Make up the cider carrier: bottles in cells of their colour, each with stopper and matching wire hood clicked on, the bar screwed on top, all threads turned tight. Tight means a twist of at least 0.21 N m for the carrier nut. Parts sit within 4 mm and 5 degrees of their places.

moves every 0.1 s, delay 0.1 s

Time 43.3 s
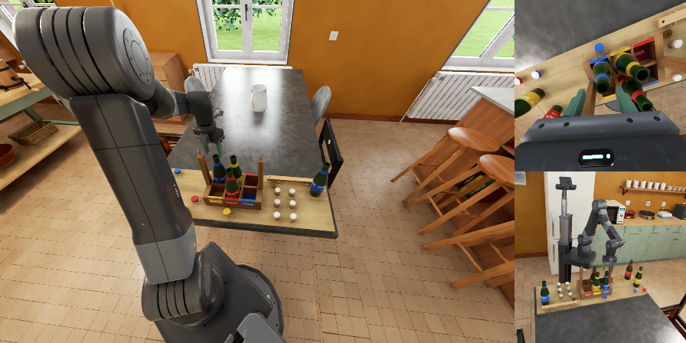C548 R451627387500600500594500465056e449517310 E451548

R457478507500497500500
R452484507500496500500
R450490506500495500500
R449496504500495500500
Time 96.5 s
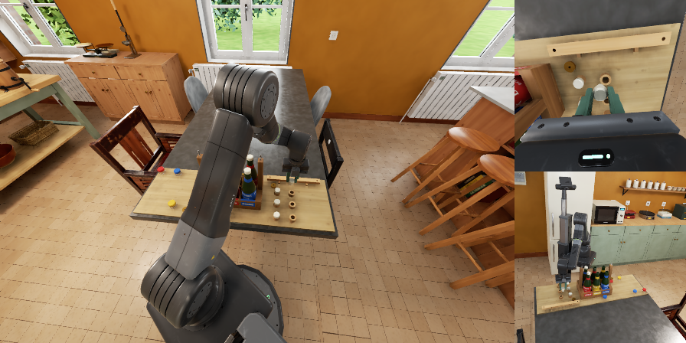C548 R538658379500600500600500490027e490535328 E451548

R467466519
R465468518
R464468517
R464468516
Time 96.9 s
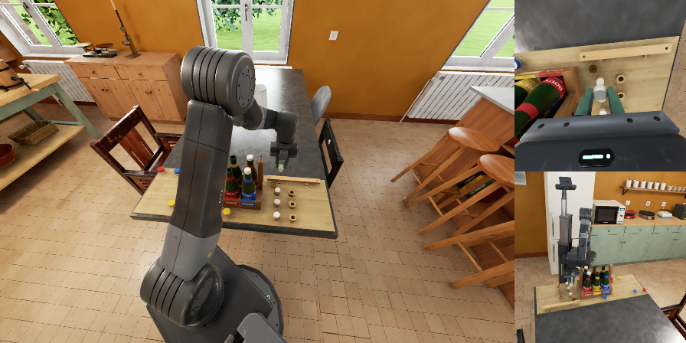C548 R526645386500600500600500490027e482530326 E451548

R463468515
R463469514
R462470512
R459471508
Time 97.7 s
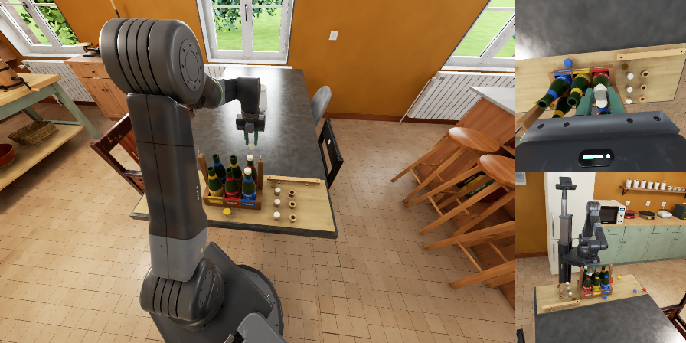C548 R491620394500600500600500490027e464520315 E451548

R461497479
R472505483
R483511489
R493509495
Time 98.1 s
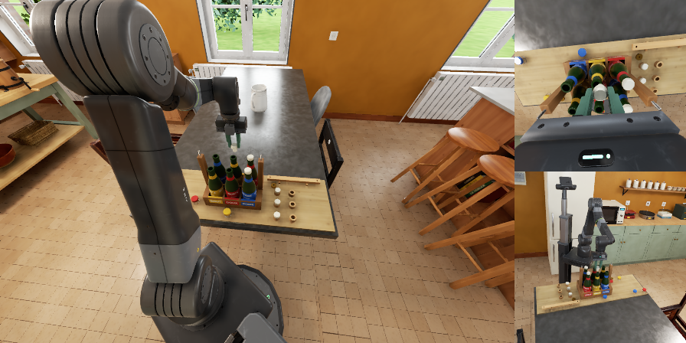C548 R474619386500600500600500490027e457516307 E451548

hold
hold
hold
R500508499
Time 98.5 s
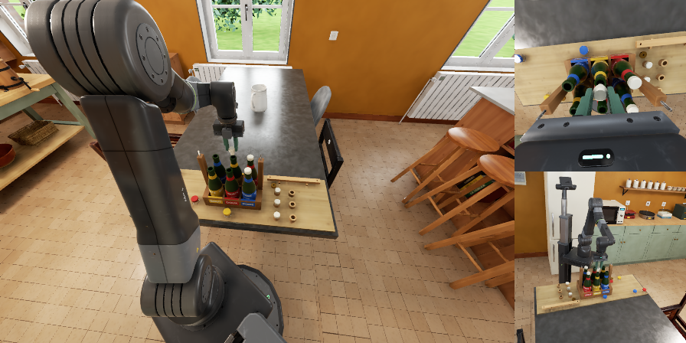C548 R473621386500600500600500490027e457516307 E451548

R500518499
R500522499
R500520499
R499518499
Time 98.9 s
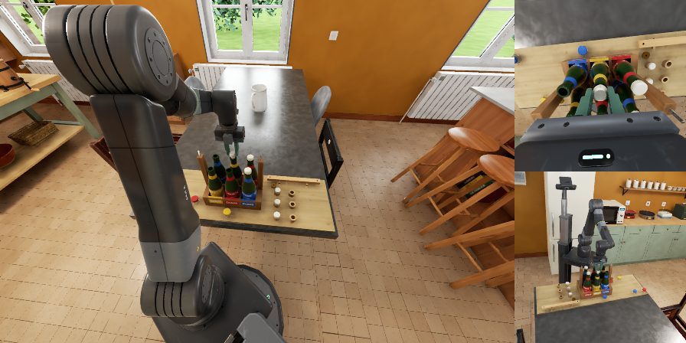C548 R473629386500600499600500490027e457518311 E451548

R499515499
R500513498
hold
hold
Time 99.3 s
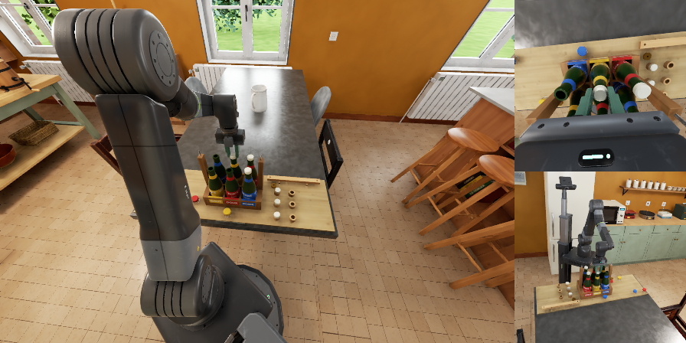C548 R473630386500600501600500490027e457518313 E451548

R499504498
R499497498
R500495498
hold
hold
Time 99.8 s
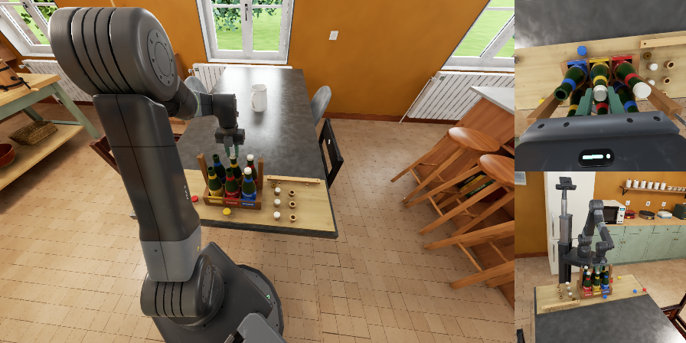C548 R473630385500600500600500490027e457518311 E451548

hold
R499496499
hold
hold
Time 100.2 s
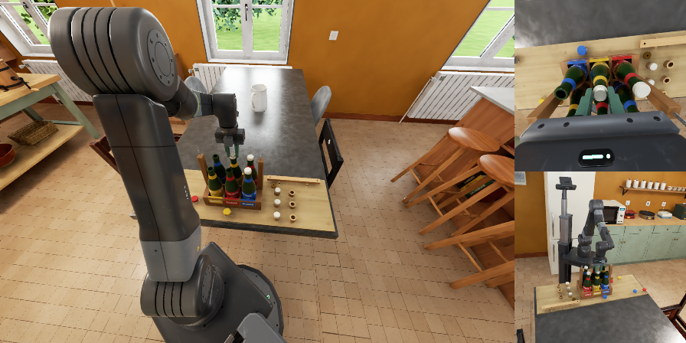C548 R473630385500600500600500490027e457518311 E451548

hold
R500499499
R500501499500500500521
hold
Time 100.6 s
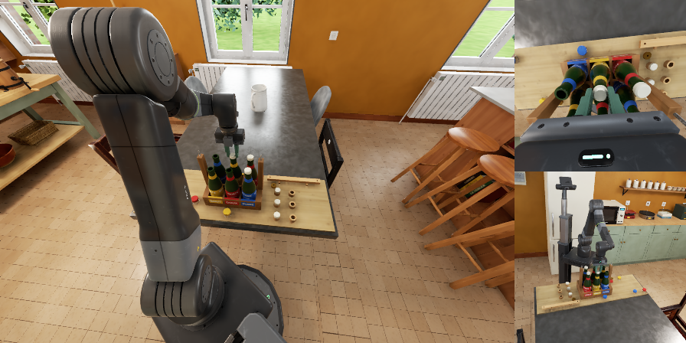C548 R473630385500600500600500490027e457518311 E451548

hold
hold
hold
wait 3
R501487496
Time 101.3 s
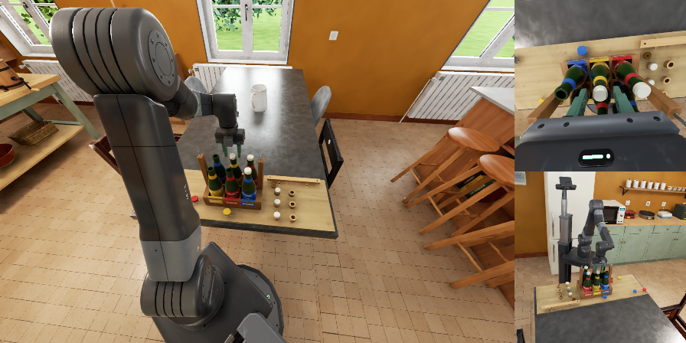C548 R473630386500600500600500490048e457518312 E451548

R503476492501499500500
R510475480502498500500
R517480468502497500500
R522486460503496499500
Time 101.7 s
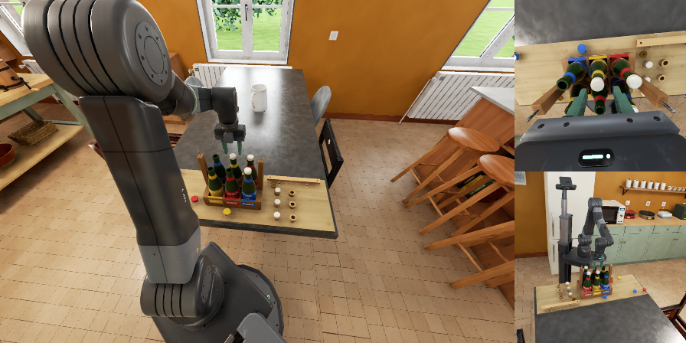C548 R475623381500600501600500492048e458515304 E451548

R524494456503495499500
R526502456503495500500
R528510458503495500500
R528520463503495499500
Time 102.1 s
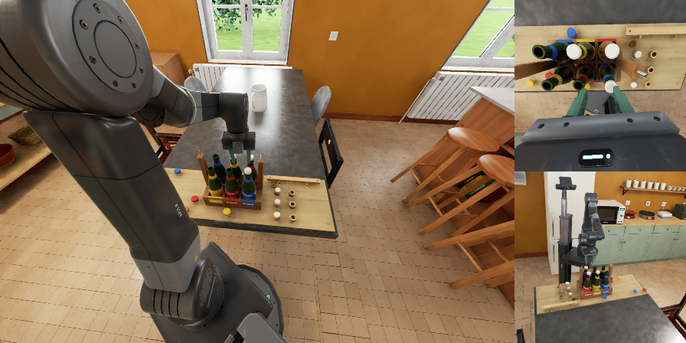C548 R486620364500600506600500499048e460510288 E451548

R528529470503495499500
R528535477503495500500
R529539482503495500500
R529541486503495500500
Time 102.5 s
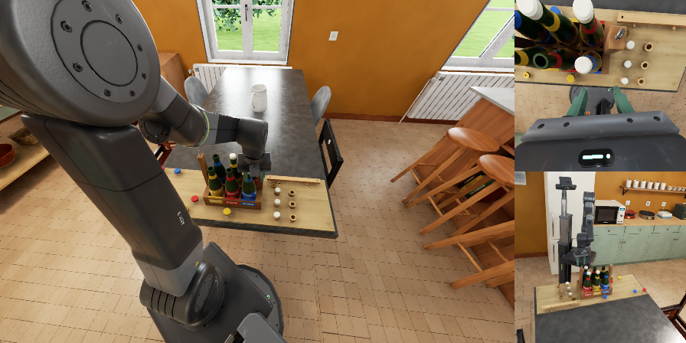C548 R499632350499599511600500507048e464510287 E451548

R528541488503495500500
R528542490503495499500
R527543492503496499500
R525544493502497500500
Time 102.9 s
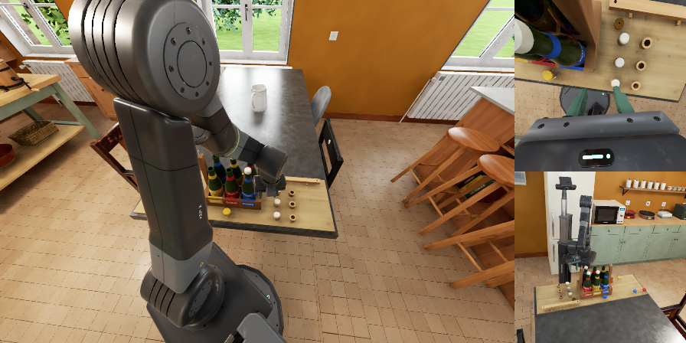C548 R513653345497599516599500515048e480517304 E451548

R523543493
R516537495
R508529497
R502516498
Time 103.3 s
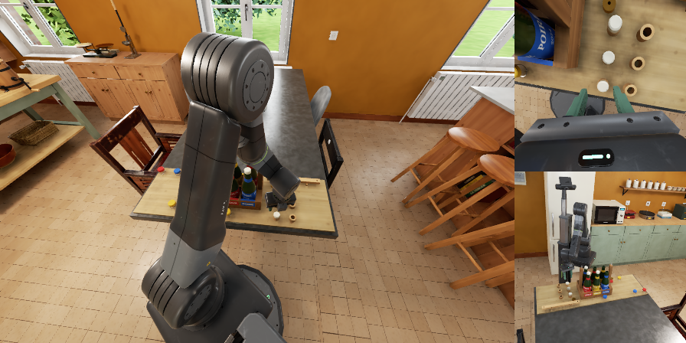C548 R521669342496598517599501517048e491525314 E451548

hold
hold
hold
hold
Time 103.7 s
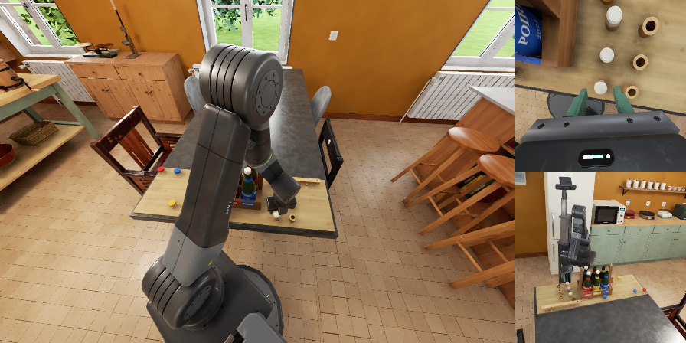C548 R522673342497598517599500517048e494528317 E451548

hold
hold
R499499501
hold
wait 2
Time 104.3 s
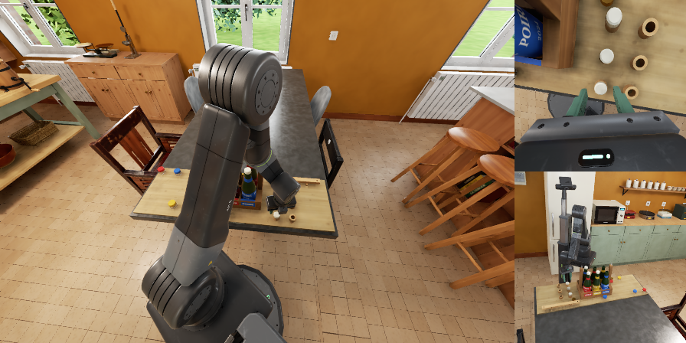C548 R522673342497598517599500517048e494528317 E451548

R499509500
R499519500
R499521500
R499517500
